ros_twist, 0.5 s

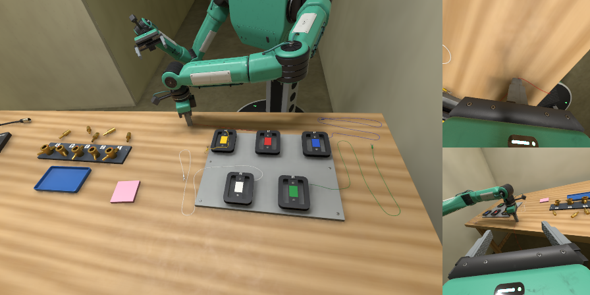R 573 -230 185, 39 91 -16, 90 -41 -14, 110. L 677 99 12, 0 0 -100, -56 -83 0, 0. Camera 1005 723 586, -40 -55 -74, -71 70 -13

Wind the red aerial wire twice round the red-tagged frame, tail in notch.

right_twist: {linear: {x: 0.000, y: 0.000, z: 0.000}, angular: {x: 0.00, y: 0.00, z: 0.00}}
right_gripper: {position: 0.110}
left_twist: {linear: {x: 0.000, y: 0.000, z: 0.000}, angular: {x: 0.00, y: 0.00, z: 0.00}}
left_gripper: {position: 0.001}
